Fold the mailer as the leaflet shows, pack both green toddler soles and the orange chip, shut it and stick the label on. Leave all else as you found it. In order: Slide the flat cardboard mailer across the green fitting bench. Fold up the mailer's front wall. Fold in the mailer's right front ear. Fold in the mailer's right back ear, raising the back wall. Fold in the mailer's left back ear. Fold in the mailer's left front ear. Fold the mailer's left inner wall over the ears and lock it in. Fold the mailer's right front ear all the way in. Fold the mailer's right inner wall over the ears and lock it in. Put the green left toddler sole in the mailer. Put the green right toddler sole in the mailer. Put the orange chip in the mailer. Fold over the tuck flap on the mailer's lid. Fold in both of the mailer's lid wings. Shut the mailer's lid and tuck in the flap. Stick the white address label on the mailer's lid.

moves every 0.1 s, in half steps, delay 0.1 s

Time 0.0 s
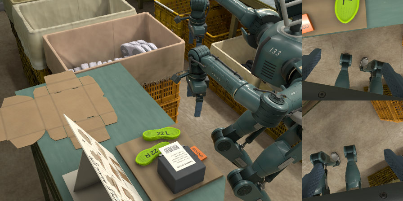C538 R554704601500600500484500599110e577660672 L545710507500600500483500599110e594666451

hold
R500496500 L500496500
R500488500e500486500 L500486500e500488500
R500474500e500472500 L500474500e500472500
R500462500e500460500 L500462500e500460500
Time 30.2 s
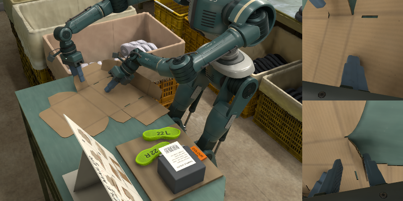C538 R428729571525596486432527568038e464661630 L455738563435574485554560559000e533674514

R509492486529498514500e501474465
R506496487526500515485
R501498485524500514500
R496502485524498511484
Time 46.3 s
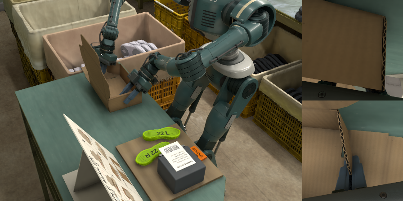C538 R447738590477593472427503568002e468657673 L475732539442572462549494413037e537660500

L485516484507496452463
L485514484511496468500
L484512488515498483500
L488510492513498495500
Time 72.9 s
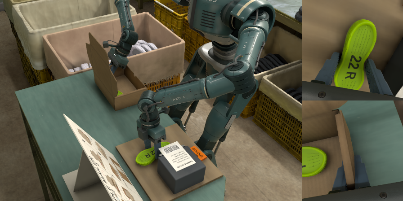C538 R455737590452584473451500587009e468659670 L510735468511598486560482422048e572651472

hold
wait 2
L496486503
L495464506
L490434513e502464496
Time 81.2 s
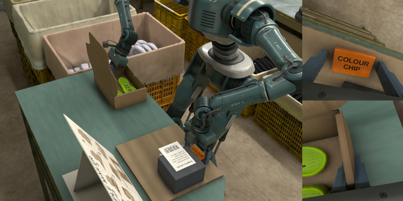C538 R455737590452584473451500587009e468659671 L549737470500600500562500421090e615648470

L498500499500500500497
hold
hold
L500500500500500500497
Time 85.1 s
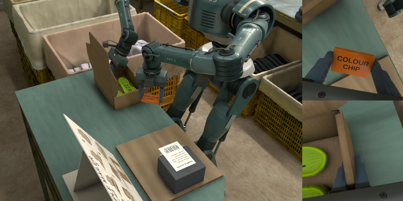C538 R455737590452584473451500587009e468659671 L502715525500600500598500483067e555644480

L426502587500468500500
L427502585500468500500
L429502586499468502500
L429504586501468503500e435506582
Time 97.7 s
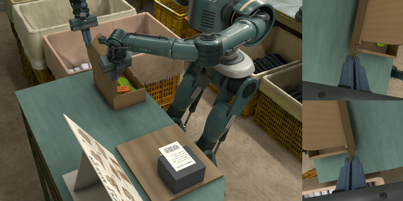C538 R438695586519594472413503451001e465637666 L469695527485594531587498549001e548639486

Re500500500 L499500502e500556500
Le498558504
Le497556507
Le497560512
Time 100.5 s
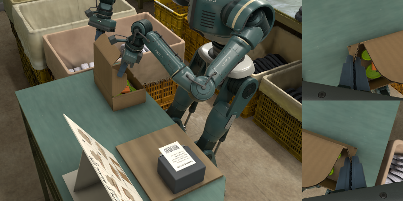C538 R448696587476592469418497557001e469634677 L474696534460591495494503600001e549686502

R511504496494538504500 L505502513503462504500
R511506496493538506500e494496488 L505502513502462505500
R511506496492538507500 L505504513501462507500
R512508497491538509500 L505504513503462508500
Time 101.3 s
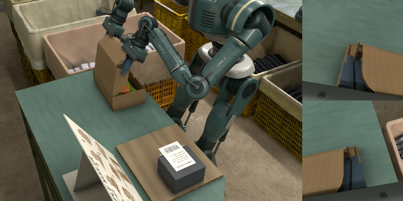C538 R454698586451584475458502591001e467636671 L477698539452583470445498583001e548693512

R524524511481516526500 L520516518492484527500
R524530514484510530500 L523520517488490530500
R526534515485504533500e494540488 L525524516486496531500e522516499
R525538516486500535500e496546485 L524526514484498530500e535518488
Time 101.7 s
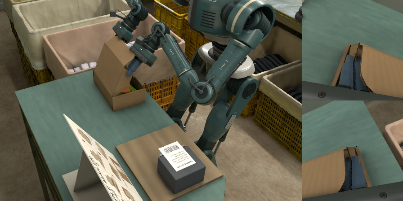C538 R459701588433566467462508592001e466643672 L482702543437566460441493580001e556699510

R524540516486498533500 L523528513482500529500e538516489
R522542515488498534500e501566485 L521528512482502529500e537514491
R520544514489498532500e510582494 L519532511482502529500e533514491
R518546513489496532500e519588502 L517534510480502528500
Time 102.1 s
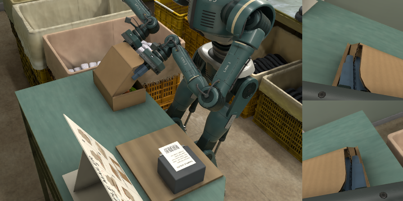C538 R463707591419542459458509590001e467656670 L487708545423542452444492582001e564702507

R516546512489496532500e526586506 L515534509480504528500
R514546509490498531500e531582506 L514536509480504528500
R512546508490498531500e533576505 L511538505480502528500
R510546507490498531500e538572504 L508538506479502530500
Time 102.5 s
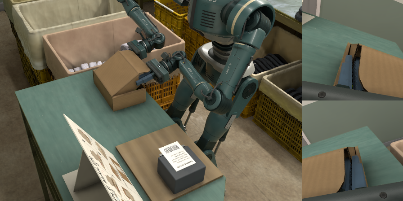C538 R466715593412514454455508589001e473674671 L490715546416516449447493585005e568704507

R510542507490498526529e536562504 L506536505480502528525
R507528503496498514500e525538503 L505522504490502517500
R504514502501500503500
L501508498499500497500
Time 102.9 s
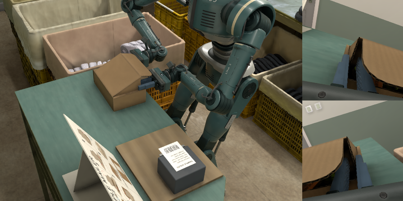C538 R468718593412498453453507588022e478682671 L491719548414499450450492586023e569706509

hold
hold
R503510508 L503498499501500498500
R520500518508500493500e513500528 L523486508503500493500
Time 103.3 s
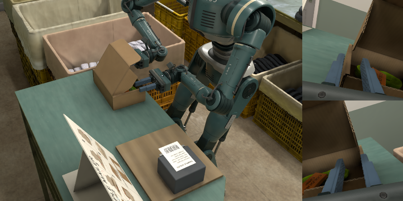C538 R468719593412499453453507588030e478682672 L491720547414500449450493586030e570706509

R530488534515498487500e516486550 L540476508505502485500e532508493
R507478552527496486500 L542470476502506472500e551496462
R472476555540492486508 L531470435496510463500e550468426
R450476545544490481500 L507476424493518459500e536442411
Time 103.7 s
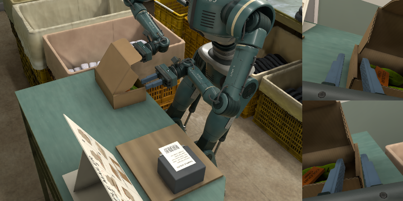C538 R469715602414516452450495587034e480672685 L499714542414517453452502588030e578704501

R448476531541488475514 L489484435492524461505e523430414
R453472515536486471500 L472490451491530463500e508426426
R457470506533486467511 L462496464493532463505
R464468501531486468500 L457498473494532466500
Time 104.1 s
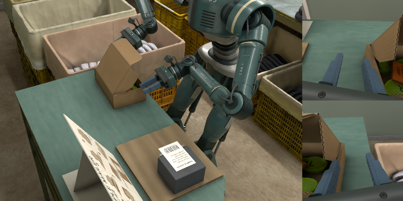C538 R459709606425546452439483578057e486653699 L494712531414539469474518595038e581689485

R470468499528486469510 L459498479495530469503
R477468498529480472500 L459498479494532466500
R485464495531474472508 L456500475495534464504
R495462491529470476500 L455498474495534464500
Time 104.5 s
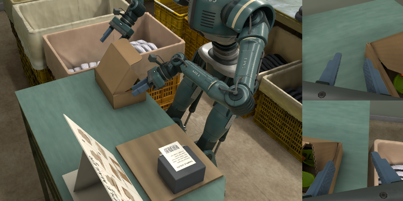C538 R454702605444569454425481564075e489646703 L485711526420559486501525597045e577675477

R505462489528464478506 L454498476495534464505
R512464488528460482500 L454500476493534463500
R517464488526460483507 L453500478493536463500e450430498
R519464487525460485500 L451504486496538467500
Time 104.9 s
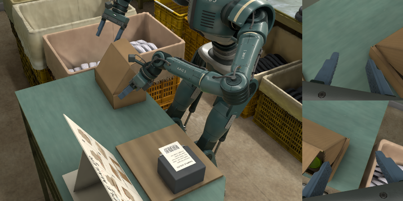C538 R455694603465584457409481537088e486643700 L475711521437577501531525592050e569661475

R519464489525458485506 L449506496498540471500
R519464487525458485500 L444516516505542476500
R520464485525458485506 L440522534509544482500
R523466480525458485500 L437528543510546487500
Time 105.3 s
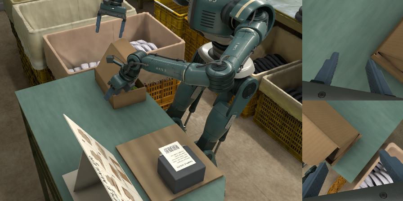C538 R459686601486593466401487505100e479639693 L463713523454587519561515578050e555657482

R526470473523460484503 L437528545512546488500
R537482454519462483500e454470423 L439530549513544491500
R546494435516464481506e453474412 L442530552512540493500
R553502421516466481500 L457532555508530493500
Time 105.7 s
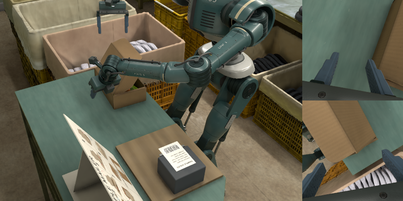C538 R467682592506598479403501476109e469634677 L450720533471587540583502556050e539662498

R557506412514466480500 L474532556504518497500
R561508409512466479500 L488534554
R561508409512464479500 L492532554500500500500
R546506431509474486500e489500402 L496524542
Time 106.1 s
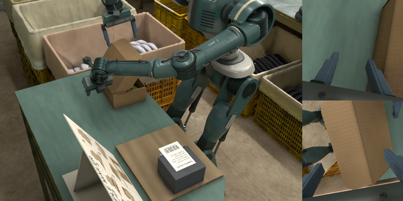C538 R479683573524597493414519453109e462633651 L446726545476587544587500549050e532666510

R522502466503488493500e498492453 L499512522
Re501494494
hold
L499500497
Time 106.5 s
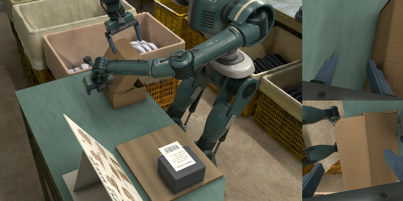C538 R482683569528596496417522449109e462633646 L446728548476587544587500549050e532667512

hold
R501508503 L499500502
R500532509499502502500 L498500508500502500500
R502558514499506502500 L498500514500504500500
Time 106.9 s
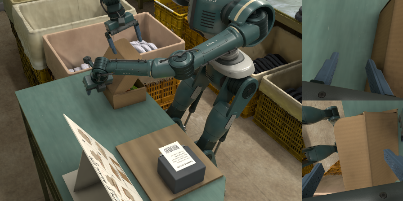C538 R482686570527596496417522449109e462634647 L446728549476587544587500549050e531667512

R507568519498506504500 L496500518500506500500
R511568519497506507500 L496500518500506500500
R515562516492506516500
R517556515489506524500 L501500503
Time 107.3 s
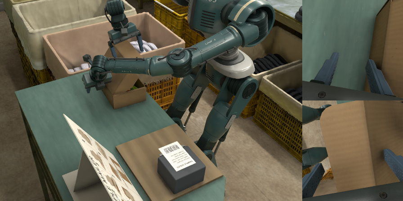C538 R484700573521597491413515453109e462640651 L445728552478587545589500545050e530667515

R516550512487504527500
R509544509487504527495
R490534498489504524500e501502503
R474526490490504522496
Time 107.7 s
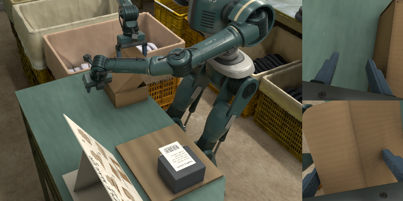C538 R485709575502598482411494455104e462642655 L445728552478587545589500545050e530667515

R468524487488506525500
R473530492488506525490
R470530488490504522500
R469542490497504507494
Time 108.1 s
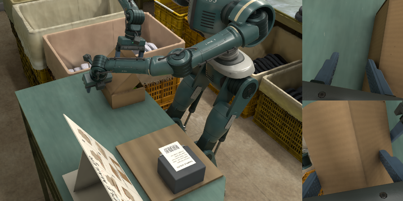C538 R480712572481594471414470460093e462643655 L445728552477587544589500546050e530667515

R467544486507502490500
R476544491515500474503 L504496497500500500460
R494534499517498468500 L516472476500500500460e515480458
R505522504514498471500 L531446457500500500460
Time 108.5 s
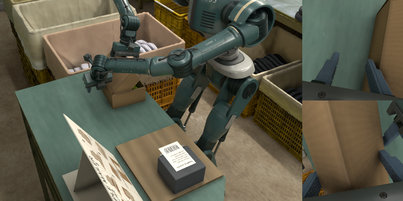C538 R474716569486596474412476458096e462645653 L447725550477587544589500545039e531666511

R514524507514498471500 L550438464500500500461
R518528509514496469500 L563442483
R514522507515496474500 L575450505
R511516505510498478497 L581456516
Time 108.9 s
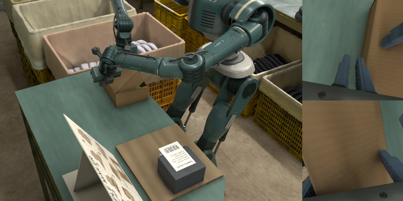C538 R476719570500598481411491455095e462646651 L459713546476587544589501546003e541660494

R507512503507498486496 L585468527e546482449
R506514505 L585476531e539482459
R505514504506500492503 L586488538e535490468
R506510507504500491519 L579500539e529496476
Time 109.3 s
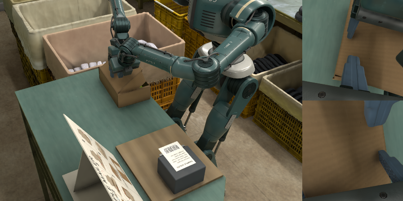C538 R476719570503598482411495455094e462646651 L477708552476587544589501546000e551657485

R509490513500500491500 L550520526
R505462522494500490500 L519538511
R488434534483500485500 L506550505
R474430541475500482500e522482599 L504554502
